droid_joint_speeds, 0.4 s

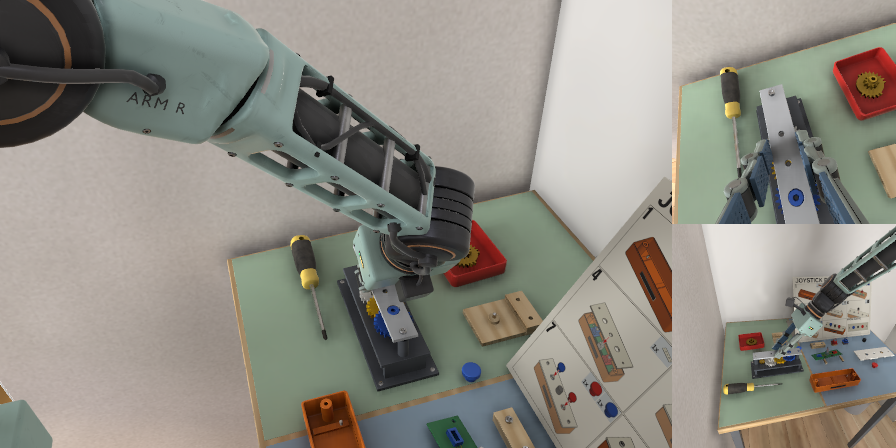R joints -5 36 9 103 46 43 68, 513 264 99, 0 58 -82, 100 0 0, 31. Torso joints 319. Base. Camera 362 -263 652, 14 76 -64, 97 -24 -7

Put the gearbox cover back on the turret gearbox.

[0.00, 0.03, 0.01, 0.00, 0.01, -0.03, -0.03, 0.89, 0.000, 0.000, 0.000, 0.000]
